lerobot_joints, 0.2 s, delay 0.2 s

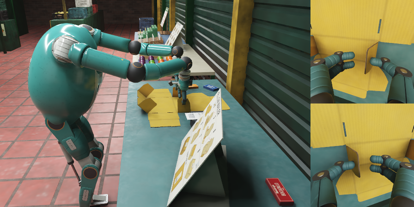R joints 79 31 -52 57 78 -83 -54, 601 -88 840, 0 25 -97, 0 97 25, 31, tips 0 -25 129, 12 24 130, -12 24 130. L joints 79 30 -51 55 77 -84 -56, 603 92 841, -1 -24 -97, 1 97 -24, 32, tips 0 25 129, 12 -24 131, -12 -24 131. Torso joints 463. Base. Camera 348 -1523 1410, 6 92 -37, 100 -7 -1
{"right_j1.pos": 78.8, "right_j2.pos": 30.9, "right_j3.pos": -51.9, "right_j4.pos": 56.7, "right_j5.pos": 77.9, "right_j6.pos": -82.7, "right_j7.pos": -53.7, "right_grip.pos": 25, "right_thumb_x.pos": 0.0, "right_thumb_y.pos": -24.8, "right_thumb_z.pos": 129.1, "right_index_x.pos": 11.5, "right_index_y.pos": 23.9, "right_index_z.pos": 129.9, "right_middle_x.pos": -11.5, "right_middle_y.pos": 23.6, "right_middle_z.pos": 129.9, "left_j1.pos": 78.8, "left_j2.pos": 30.2, "left_j3.pos": -50.6, "left_j4.pos": 55.2, "left_j5.pos": 76.6, "left_j6.pos": -84.2, "left_j7.pos": -55.6, "left_grip.pos": 25, "left_thumb_x.pos": 0.0, "left_thumb_y.pos": 25.1, "left_thumb_z.pos": 129.4, "left_index_x.pos": 11.5, "left_index_y.pos": -23.6, "left_index_z.pos": 130.6, "left_middle_x.pos": -11.5, "left_middle_y.pos": -23.8, "left_middle_z.pos": 130.6, "t1.pos": 463.4, "forward.pos": 0.0, "left.pos": 0.0, "turn_left.pos": 0.0}

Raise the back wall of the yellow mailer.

{"right_j1.pos": 84.1, "right_j2.pos": 28.2, "right_j3.pos": -59.8, "right_j4.pos": 49.8, "right_j5.pos": 74.9, "right_j6.pos": -89.0, "right_j7.pos": -53.6, "right_grip.pos": 16, "right_thumb_x.pos": 0.0, "right_thumb_y.pos": -20.4, "right_thumb_z.pos": 129.0, "right_index_x.pos": 11.5, "right_index_y.pos": 18.4, "right_index_z.pos": 130.2, "right_middle_x.pos": -11.5, "right_middle_y.pos": 18.0, "right_middle_z.pos": 130.2, "left_j1.pos": 83.1, "left_j2.pos": 27.6, "left_j3.pos": -56.8, "left_j4.pos": 49.1, "left_j5.pos": 72.0, "left_j6.pos": -90.6, "left_j7.pos": -55.4, "left_grip.pos": 18, "left_thumb_x.pos": 0.0, "left_thumb_y.pos": 21.2, "left_thumb_z.pos": 129.5, "left_index_x.pos": 11.5, "left_index_y.pos": -18.7, "left_index_z.pos": 130.6, "left_middle_x.pos": -11.5, "left_middle_y.pos": -18.8, "left_middle_z.pos": 130.6, "t1.pos": 463.6, "forward.pos": 0.0, "left.pos": 0.0, "turn_left.pos": 0.0}
